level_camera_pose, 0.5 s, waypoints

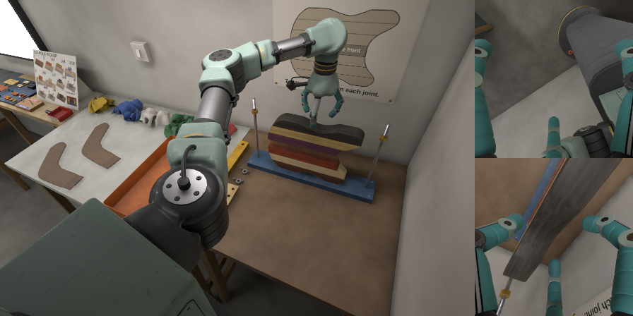R 195 507 675, -2 100 1, 45 0 90, 75, tips 0 -47 147, 38 23 146, -38 24 146. L -572 255 76, 0 100 0, 60 0 80, 142, tips 0 82 147, 71 -41 147, -71 -41 147. Base. Camera 787, -8 70 71, 99 11 0
R549627419498600501545500590075t500500500i500500500m500500500 L357564269500600500560500580142t500500500i500500500m500500500 B500500500

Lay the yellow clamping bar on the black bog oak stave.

R520619421498600501512499599054t500509499i493494500m507495499
